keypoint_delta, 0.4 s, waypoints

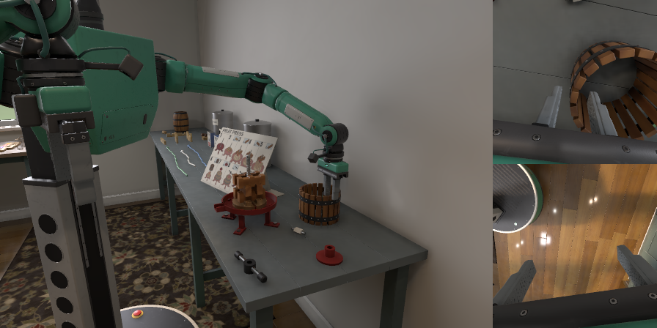R -230 125 390, 0 100 0, 64 1 -77, 110. L 283 396 1020, 0 100 0, -36 0 93, 35. Base. Camera 512, -1 27 96, 100 3 0

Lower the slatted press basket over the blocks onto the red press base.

R500500500 L500515500498500503501500495 B500500500
